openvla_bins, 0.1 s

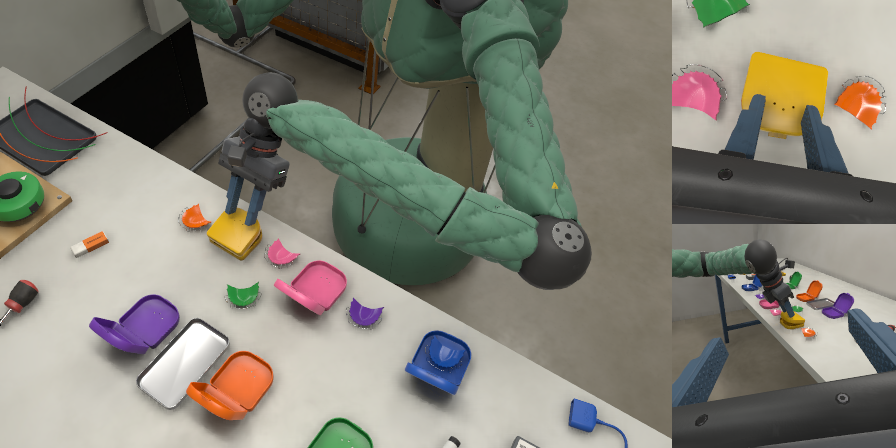R -327 -466 1153, 41 76 -50, -86 14 -49, 110. L -167 -20 1043, -29 85 43, -82 -46 35, 34. Camera 867, 1 -62 -79

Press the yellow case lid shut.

128 128 128 128 128 128 255 128 129 131 132 131 126 80
